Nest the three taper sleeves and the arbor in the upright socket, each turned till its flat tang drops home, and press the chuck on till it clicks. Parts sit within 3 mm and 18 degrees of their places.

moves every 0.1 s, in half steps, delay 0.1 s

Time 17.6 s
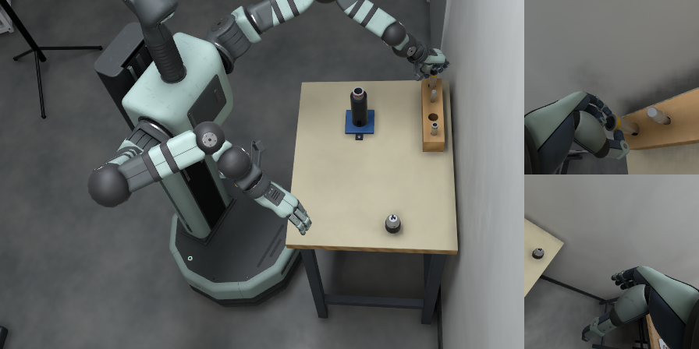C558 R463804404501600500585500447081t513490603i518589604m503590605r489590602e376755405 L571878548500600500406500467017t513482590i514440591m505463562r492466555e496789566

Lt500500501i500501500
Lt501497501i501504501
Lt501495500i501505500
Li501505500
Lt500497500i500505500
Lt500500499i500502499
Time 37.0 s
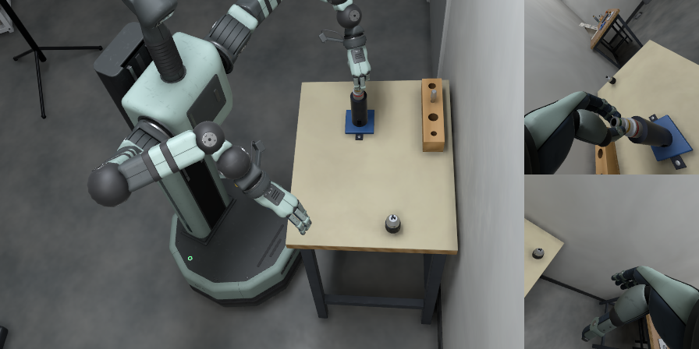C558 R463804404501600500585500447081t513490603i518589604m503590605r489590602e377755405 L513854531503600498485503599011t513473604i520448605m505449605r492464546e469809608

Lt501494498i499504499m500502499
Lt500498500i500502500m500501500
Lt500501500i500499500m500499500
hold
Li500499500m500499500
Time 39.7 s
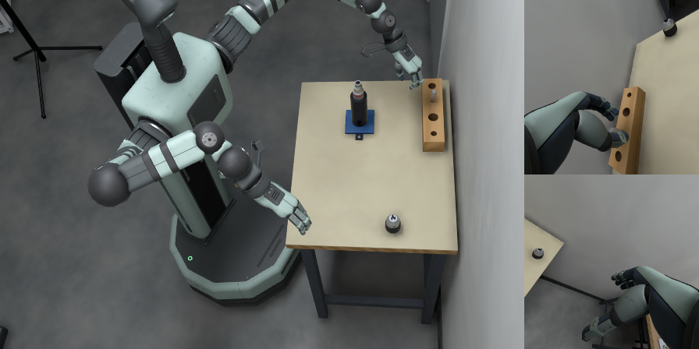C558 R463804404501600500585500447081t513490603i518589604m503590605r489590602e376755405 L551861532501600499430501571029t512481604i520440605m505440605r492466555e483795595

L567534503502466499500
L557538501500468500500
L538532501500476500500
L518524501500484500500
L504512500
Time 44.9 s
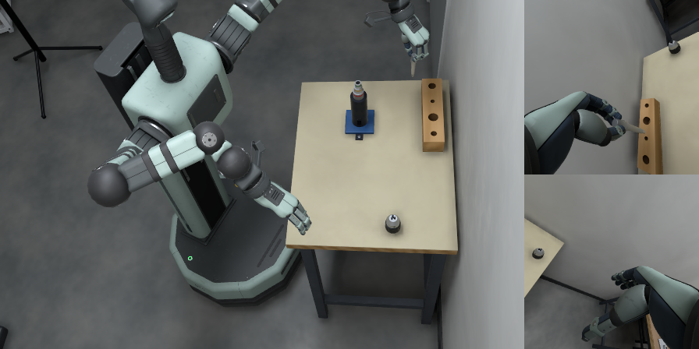C558 R463804404501600500585500447081t513490603i518589604m503590605r489590602e376755405 L550832533503600499440503580008t513471604i520451605m506451604r492464547e481784592

L407474497498536501500
L404482496498536501500e481536532
L404490496500536500500e486542528
L409496496500534500500
L420498498500528500500
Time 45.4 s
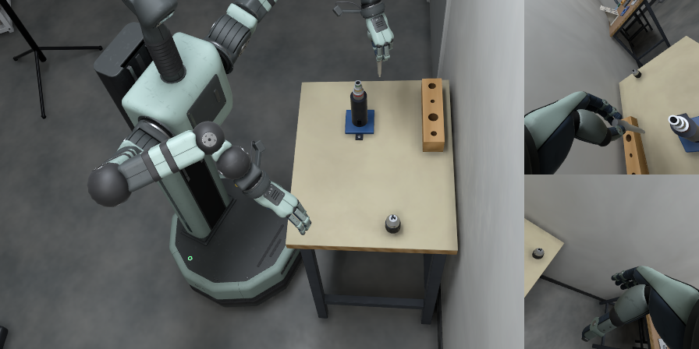C558 R463804404501600500585500447081t513490603i518589604m503590605r489590602e376755405 L526827532503600497470503595008t513471604i520451605m506451604r492464547e475791602

L436498498500522500500
L454498499500516500500
L471500498500510500500
L484500498
L491498500500502500500
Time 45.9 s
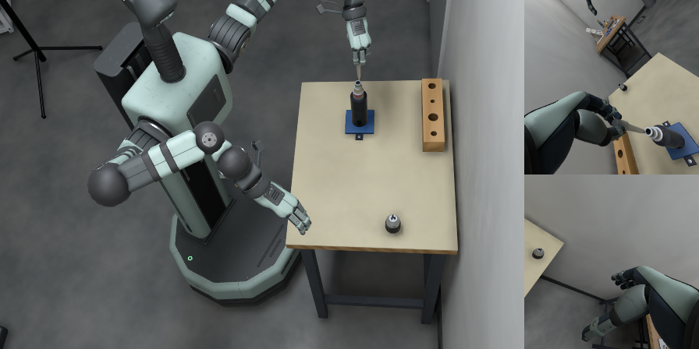C558 R463804404501600500585500447081t513490603i518589604m503590605r489590602e377755405 L513828532503600497486503599008t513471604i520451605m506451604r492464547e472797605

hold
L496498500
hold
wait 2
L497504499500504500500
L498512496501506502500
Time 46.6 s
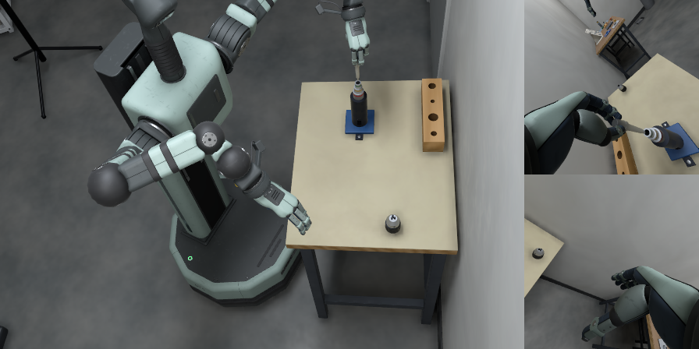C558 R463804404501600500585500447081t513490603i518589604m503590605r489590602e377755405 L513828532503600497486503599008t513471604i520451605m506451604r492464547e472798606

L498522496501504502500
L497530499
L496536500
L496540500
L498546501
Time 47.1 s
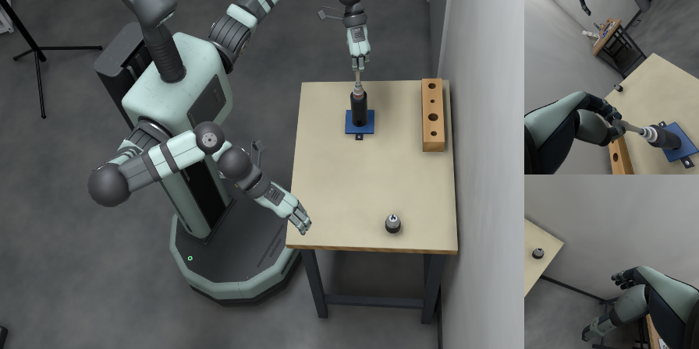C558 R463804404501600500585500447081t513490603i518589604m503590605r489590602e377755405 L513834531502600497489503599008t513471604i520451605m506451604r492464547e472800606

L498546501t500492498m499504498
L496538500
L496528500
L497512499
L497502499
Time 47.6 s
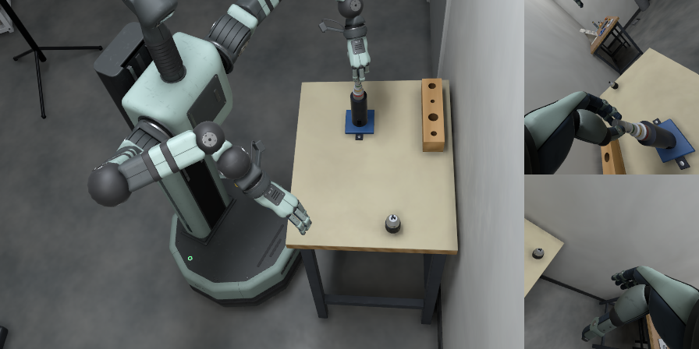C558 R463804404501600500585500447081t513490603i518589604m503590605r489590602e377755405 L513846531502600497489503599008t512471604i520451605m505451604r492464547e471806607

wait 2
Lt500496499i500502500m500502500
Lt501500500i500500501m500500501
Lt500501500i500499500m500499500
hold
Lt500501500i500499499m500499499
Lt500501500i500498500m500498500
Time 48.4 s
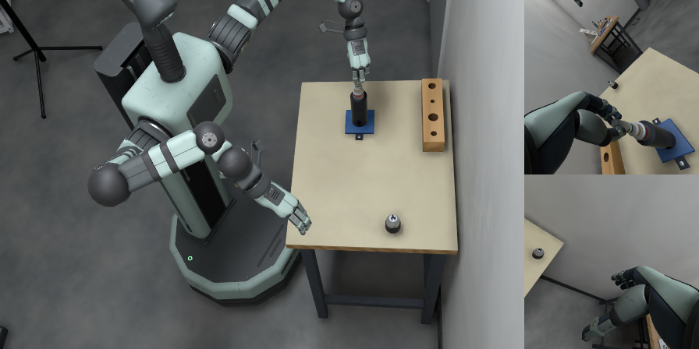C558 R463804404501600500585500447081t513490603i518589604m503590605r489590602e377755405 L513846531502600497489503599011t512473604i520450605m505449604r492464547e471806607

Lt500504500i500495500m500495500
Li500496500m500496500
Li500497500r500501503
Li500498500m500499501r500501504
L498490501t500503500i500497500m501497501r500501505
L498472501t500506500i500493500m501494501r500501505
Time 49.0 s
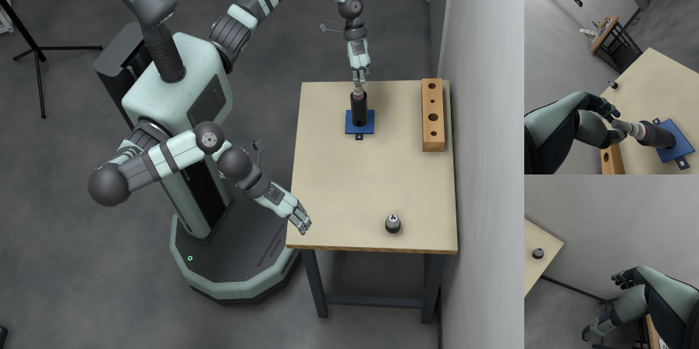C558 R463804404501600500585500447081t513490603i518589604m503590605r489590602e377755405 L513846531502600497489503599019t512477604i520445605m505445605r492465550e471806607

L500462480500496500500t500509500i500491500m500491500r500501504
L505462447500490500500t500511500i500489500m500489500
L508482420503486501500t500511500i500490500m500489500e534430459
L511510401503486501500m500493500e544436446
L513530396500486500500e547446433
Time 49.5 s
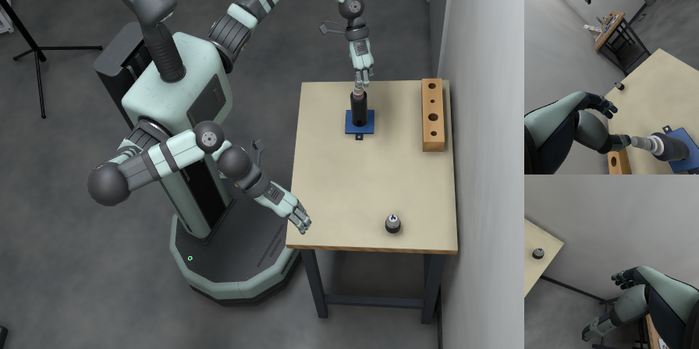C558 R463804404501600500585500447081t513490603i518589604m503590605r489590602e377755405 L514839522501600498483502598044t512489605i520432605m505432605r492466555e475795603

L515536395499486498500
L514536398499484498500
L511538397500484500500
L513536396500486500500
L512536394500486500500
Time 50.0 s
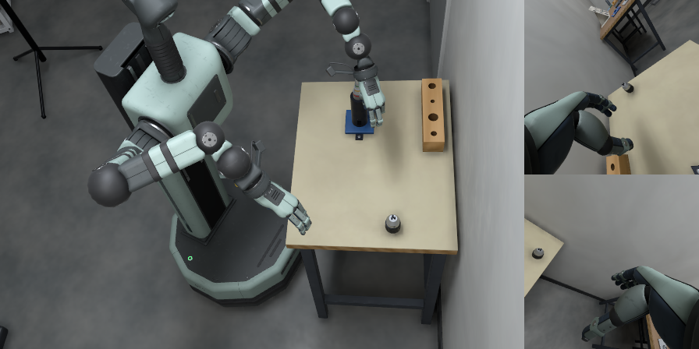C558 R463804404501600500585500447081t513490603i518589604m503590605r489590602e376755405 L518849494501600499470501595051t512493604i520429605m505429605r492466555e488782581

L512536394497486499500
L513538396497486499500
L514536398500486500500e520520386
L514534398500486500500e512528383
L515538400500486500500e502530385
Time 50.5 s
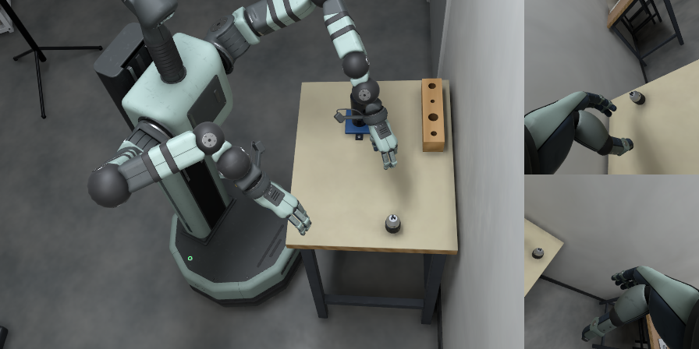C558 R463804404501600500585500447081t513490603i518589604m503590605r489590602e376755405 L522859465500600500458500591051t512493604i520429605m505429605r492466555e496782551

L514544402499484498500e495540384
L512552407499486498500e488552389
L509566422500486500500
L507566447500490500500
L504554474499494498500
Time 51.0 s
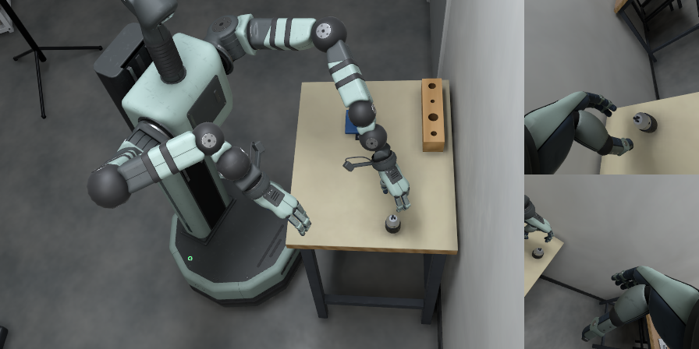C558 R463805403501600501585500447081t513490603i518589604m503590605r489590602e376755405 L526873440499600500447499585051t512493604i520429605m505429605r492466555e495794522

L504530494499496498500
L501512502
hold
hold
hold
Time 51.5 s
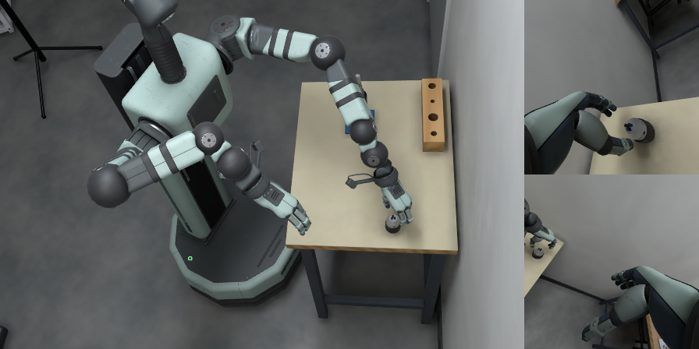C558 R463804403501600501585500447081t513490603i518589604m503590605r489590602e376755405 L526881436499600500444500583051t512493604i520429605m505429605r492466555e493800516

hold
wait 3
L500498504
hold
L500498504
hold
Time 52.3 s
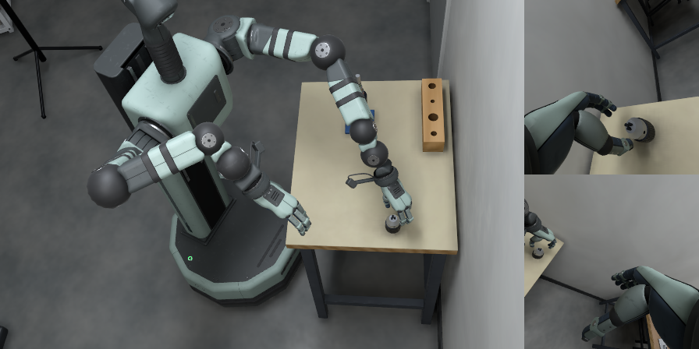C558 R463805403501600501585500447081t513490603i518589604m503590605r489590602e376755405 L527881436500600500444500583051t512493604i520429605m505429605r492466555e493800517

hold
hold
L493510503t500499500i500501500
L486522504t501491500i499504500m500504500
L488532503t500498500i500502500m500501500
L495538502t500494500i500503500m500503500
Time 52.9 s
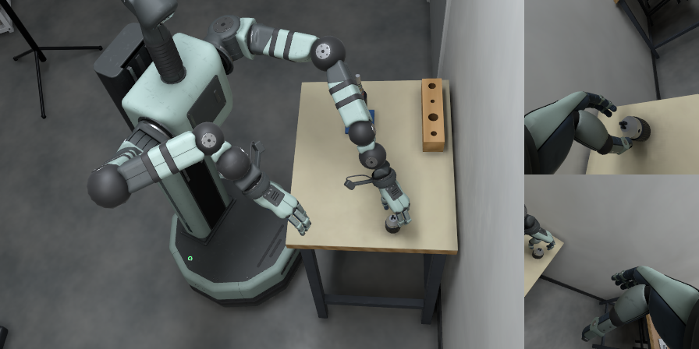C558 R463805403501600501585500447081t513490603i518589604m503590605r489590602e376755405 L525884436500600500444500583045t513489605i520431605m505431605r492466555e493801517

L497538503t500501500i500501500m500501500
L499530503499500498500t500501500
L499516503i500499500
hold
hold
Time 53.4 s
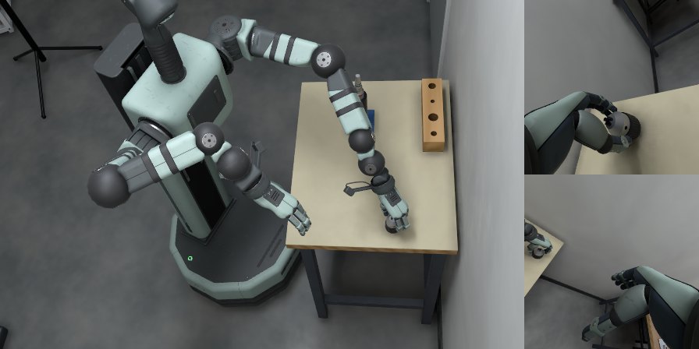C558 R463805403501600501585500447081t513490603i518589604m503590605r489590602e376755405 L525892436500600500444500583044t512489605i520432605m505432605r492466555e493806515

Lt500498500i500502500m500502500
Lt500495500i500505500m500505500
Li500505500m500505500
Lt500495500i500505500m500505500
Lt500496500i500505500m500505500
Lt500496500i500501500m500505500
Lt500495499i500502500m500503499
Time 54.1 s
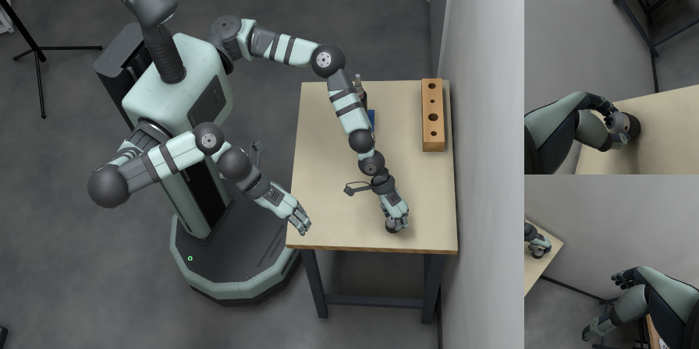C558 R463805403501600501585500447081t513490603i518589604m503590605r489590602e376755405 L525892436500600500444500583033t513484605i520438605m505438606r492466555e493806515

Lt501483496i499508498m500508497r500500499
Lt503473491i498514497m500513495r500500497
Lt503471489i498516496m500515494
Lt503470489i498517496m500516494
L498492501r500500498
L498484501r500500498
L498466501500498500500r500500498
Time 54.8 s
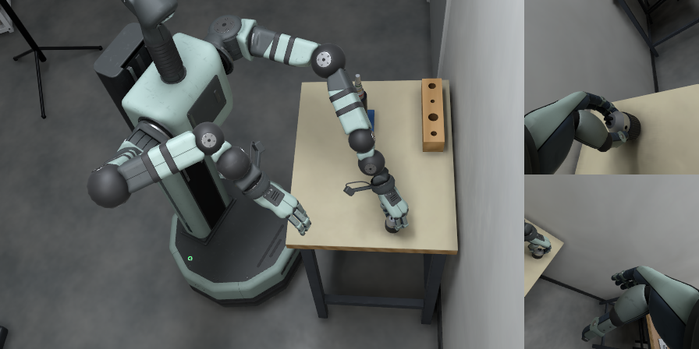C558 R463805403501600501585500447081t513490603i518589604m503590605r489590602e376755405 L525892437500600500444500583029t512481604i520439605m506439605r492466552e493806515

L497448503
L497426508500496500500r500499498e505462515
L497410512500494500500e504452524
L497398523498494501500e503436531
L493394534498492501500t504470489m499515495r500499498e502432539
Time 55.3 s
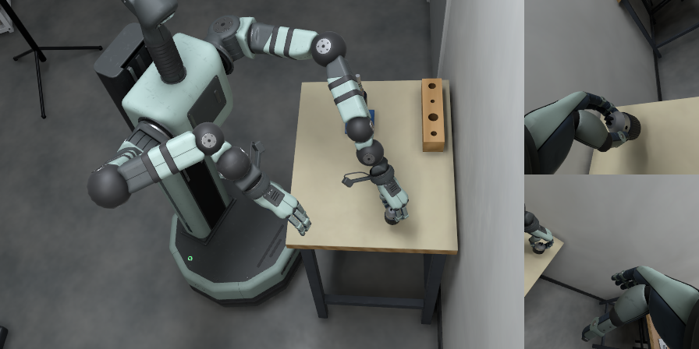C558 R463804403501600501585500447081t513490603i518589604m503590605r489590602e376755405 L525877438500600500441500581029t512481604i520439605m506440605r492465549e494797519

L491396545500492500500
L491402554500490500500
L490412566500490500500
L488420577500490500500
L488428586501490502500
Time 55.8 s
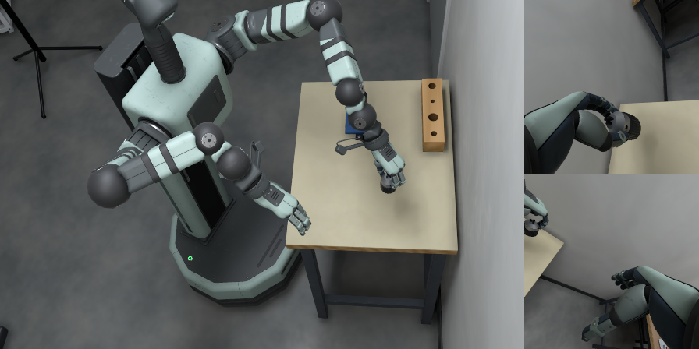C558 R463805403501600501585500447081t513490603i518589604m503590605r489590602e376755405 L523852450500600500435500576029t513481604i520439605m505440605r492465547e494779533

L486438593501490502500
L486450598500490500500e491482589
L485456600500488500500
L484464603501488502500
L485470605501490502500
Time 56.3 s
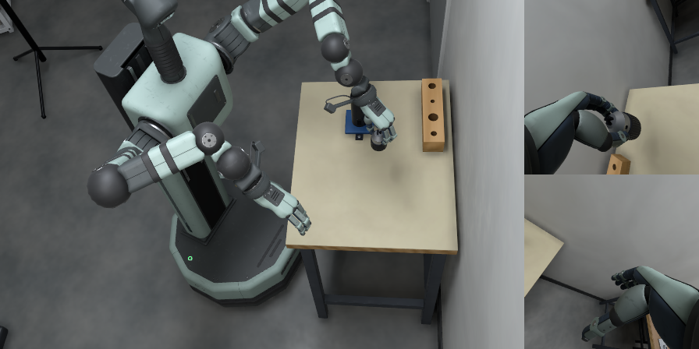C558 R463805404501600501585500447081t513490603i518589604m503590605r489590602e376755405 L520837475500600500428501569029t513481604i520439605m505440605r492465547e491771558

L484476608500490500500
L484480608500490500500
L484486608501490502500
L484490608501490502500
L483494606502492499500
